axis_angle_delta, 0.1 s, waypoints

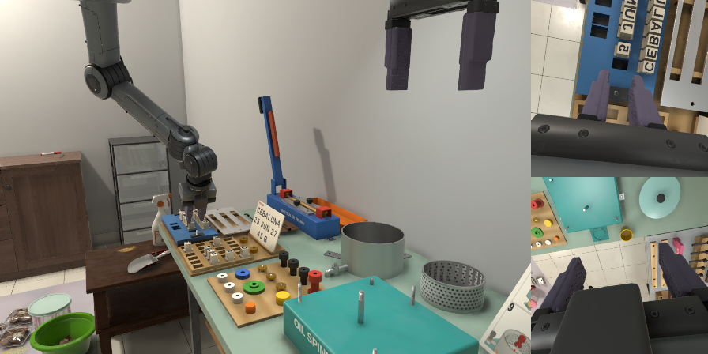R 339 -412 460, 0 0 -100, 0 -100 0, 94. L 235 317 88, 0 50 -87, 100 0 0, 27. Base. Camera -26 -740 455, 41 88 -23, 90 -43 -2

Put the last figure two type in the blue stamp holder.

right position: 0.0 0.0 0.0
left position: 0.0 -4.9 0.0; rotation: 0.57 -0.09 -0.82 0.5
base: 0.0 0.0 0.0
